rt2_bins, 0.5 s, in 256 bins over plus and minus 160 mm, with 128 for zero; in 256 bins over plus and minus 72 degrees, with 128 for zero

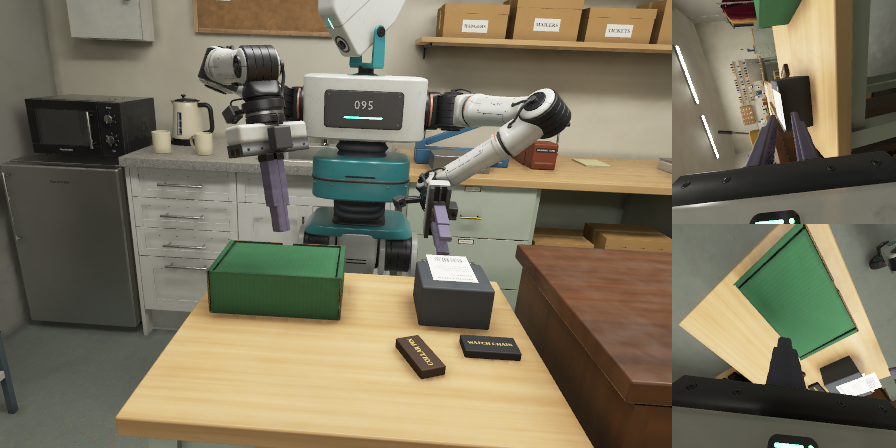R 647 -120 161, 17 17 -97, -72 69 0, 0. L 486 182 83, 98 0 -21, -21 0 -98, 24. Base. Camera 1373 22 417, -94 -6 -32, -8 100 3

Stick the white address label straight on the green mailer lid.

0 128 128 128 128 128 128 255 160 125 125 128 128 128 207 128 128 128
